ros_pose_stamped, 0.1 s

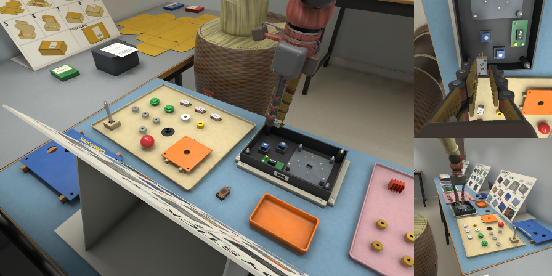R 322 350 94, 3 -11 -99, 98 20 1, 18. Camera 764 599 457, -51 -55 -66, -72 69 -1
pose: {position: {x: 0.3217, y: 0.3496, z: 0.0942}, orientation: {x: 0.630, y: 0.774, z: -0.033, w: 0.047}}
gripper: {position: 0.0175}

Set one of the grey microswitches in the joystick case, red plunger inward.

pose: {position: {x: 0.3131, y: 0.4125, z: 0.0893}, orientation: {x: 0.630, y: 0.775, z: -0.030, w: 0.042}}
gripper: {position: 0.0100}
